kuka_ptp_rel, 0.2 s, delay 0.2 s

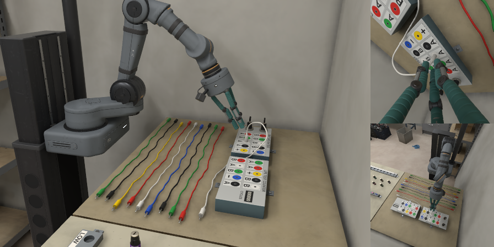R joints -35 33 4 125 -4 25 -100, 593 106 926, 49 3 -87, -87 -4 -49, 14. Torso joints 640. Base. Camera 670 -971 1340, -23 90 -36, 97 25 1

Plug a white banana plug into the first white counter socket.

PTP_REL {A1 3.79, A2 -3.45, A3 1.46, A4 -7.49, A5 -9.17, A6 14.27, A7 -10.34}
GRIP(13.5)
